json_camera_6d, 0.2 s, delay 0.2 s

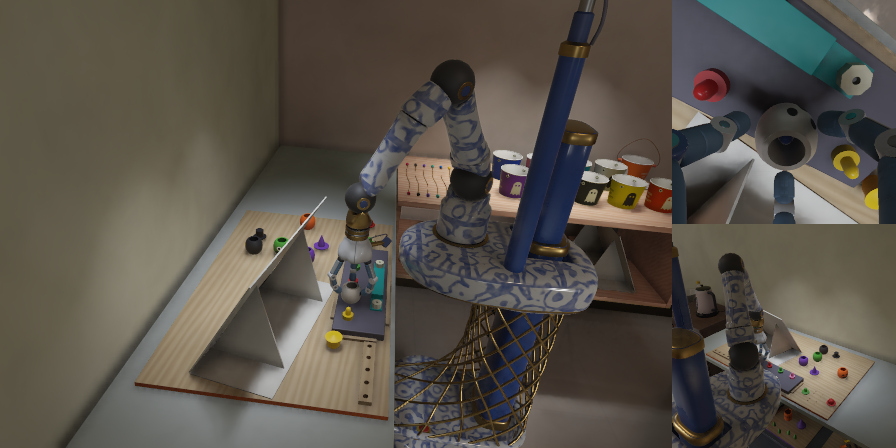R 41 160 1215, -7 88 47, -8 46 -88, 59, tips 0 -38 146, 33 19 146, -32 19 146. Base. Camera 787, 6 -88 -47
{"arm": {"position": [0.041, 0.160, 1.215], "rotation": [0.994, 0.098, -0.044, -0.085, 0.461, -0.883], "gripper": 0.059, "thumb": [0.000, -0.038, 0.146], "index": [0.033, 0.019, 0.146], "middle": [-0.032, 0.019, 0.146]}, "base": [0.000, 0.000, 0.000]}

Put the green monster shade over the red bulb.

{"arm": {"position": [0.035, 0.106, 1.259], "rotation": [0.924, 0.227, -0.307, -0.377, 0.416, -0.828], "gripper": 0.064, "thumb": [0.000, -0.040, 0.146], "index": [0.035, 0.021, 0.146], "middle": [-0.034, 0.020, 0.146]}, "base": [0.000, 0.000, 0.000]}
